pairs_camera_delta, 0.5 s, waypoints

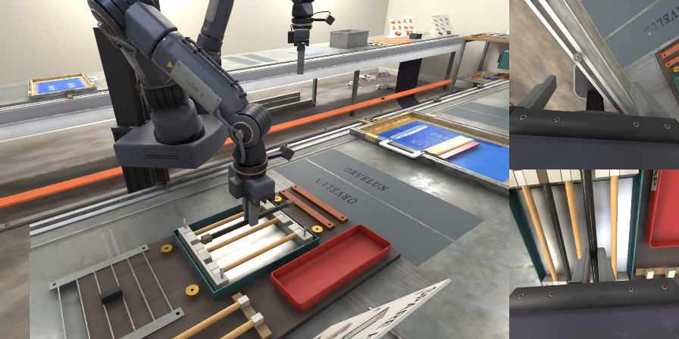R -8 108 707, 0 86 52, 55 43 -71, 10. L 156 -349 1075, 3 88 48, -13 48 -87, 110. Base. Camera 544, -3 -88 -48

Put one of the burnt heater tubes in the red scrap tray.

R: position x=+162 y=+26 z=-60 rotation rx=-5.9 ry=+1.9 rz=-3.2 grip=-10 | L: position x=+0 y=+0 z=+0 rotation rx=-0.1 ry=+0.0 rz=-0.1 | base forward=+0 left=+0 turn_left=+0.0
